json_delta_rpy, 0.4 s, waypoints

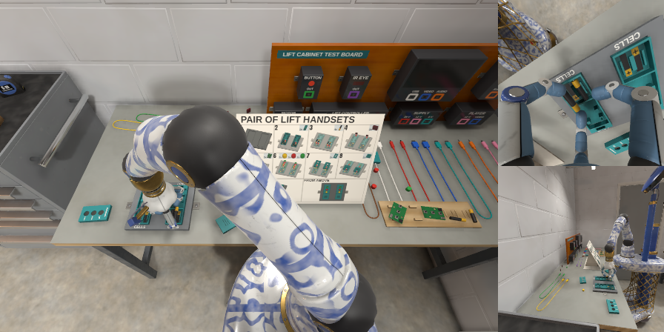R 318 398 39, -2 1 -100, 87 50 -2, 44, tips 0 -33 134, 22 13 131, -27 17 133. Base. Camera 12 151 727, 58 0 -82, 0 -100 0

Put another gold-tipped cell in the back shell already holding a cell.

{"arm": {"position": {"x": -1.1, "y": -0.5, "z": -4.6}, "grip": 0.21, "thumb": {"thumb_x": 0.0, "thumb_y": 4.9, "thumb_z": -1.8}, "index": {"index_x": 0.4, "index_y": -0.6, "index_z": 0.4}, "middle": {"middle_x": 4.1, "middle_y": -6.2, "middle_z": -2.9}}, "base": {"forward": 0.0, "left": -0.6, "turn_left": 0.0}}
